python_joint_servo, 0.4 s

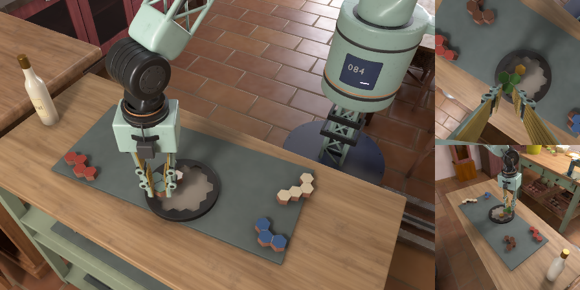R joints 18 55 77 0 47 133, 925 -293 76, 1 0 -100, -48 88 -1, 30. Torso joints 158. Camera 1307 82 787, -59 -33 -74, -49 87 0
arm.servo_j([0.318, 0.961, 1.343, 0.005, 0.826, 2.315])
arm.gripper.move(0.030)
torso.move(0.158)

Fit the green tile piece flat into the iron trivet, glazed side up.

arm.servo_j([0.316, 0.967, 1.339, -0.001, 0.828, 2.320])
arm.gripper.move(0.027)
